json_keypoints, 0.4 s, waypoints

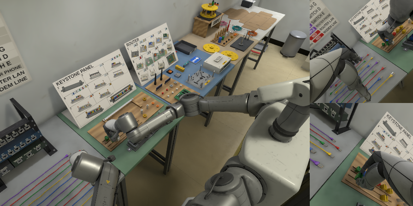R 680 175 71, 0 0 -100, 100 0 0, 6, tips 16 34 134, 17 65 135, 7 48 70, -11 45 61. L 562 398 191, -1 0 -100, -98 21 0, 104, tips 9 10 133, 25 -112 135, 6 -113 135, -11 -113 131. Base. Camera 122 562 995, 43 -57 -71, -77 -64 5
{"right": {"points": [679.0, 175.6, 190.6, 666.8, 175.0, 70.6, 692.3, 175.1, 70.7], "thumb": [16.0, 34.5, 133.7], "index": [16.8, 64.8, 135.1], "middle": [7.0, 47.6, 69.5], "ring": [-10.7, 44.9, 61.4]}, "left": {"points": [562.8, 398.0, 311.1, 501.7, 410.3, 191.4, 622.7, 385.0, 190.8], "thumb": [8.8, 10.0, 133.1], "index": [24.9, -112.4, 134.9], "middle": [6.5, -112.6, 135.3], "ring": [-11.4, -113.2, 131.3]}, "base": [0.0, 0.0, 0.000]}

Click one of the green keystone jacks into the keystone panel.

{"right": {"points": [656.2, 104.2, 220.1, 646.3, 103.4, 100.1, 666.3, 103.4, 100.2], "thumb": [19.2, 65.6, 120.4], "index": [23.1, 33.6, 120.4], "middle": [6.9, 48.0, 68.4], "ring": [-10.7, 46.4, 60.5]}, "left": {"points": [563.0, 397.1, 311.5, 501.8, 409.7, 191.8, 622.9, 384.3, 191.1], "thumb": [8.8, 9.9, 133.1], "index": [24.9, -112.5, 134.8]}, "base": [-0.1, -0.1, 0.000]}
